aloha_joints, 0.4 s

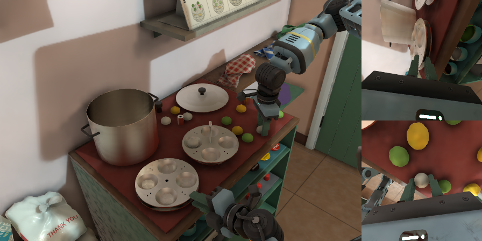R joints 98 77 -115 124 68 -63 26, 321 -371 23, 0 1 -100, 45 -89 -1, 35. L joints 41 28 -71 112 -32 -50 -20, 453 9 49, 84 -42 -33, -29 15 -94, 16. Torso joints 469. Base. Camera 304 495 699, 28 -75 -60, -95 -32 -4
[0.723, 0.496, -1.247, 1.960, -0.551, -0.867, -0.356, 0.14, 1.717, 1.350, -2.003, 2.165, 1.181, -1.100, 0.450, 0.32, 0.469, 0.000, 0.000, 0.000]

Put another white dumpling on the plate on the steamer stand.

[0.723, 0.496, -1.247, 1.960, -0.551, -0.867, -0.356, 0.14, 1.721, 1.355, -1.998, 2.171, 1.186, -1.107, 0.447, 0.29, 0.469, 0.000, 0.000, 0.000]
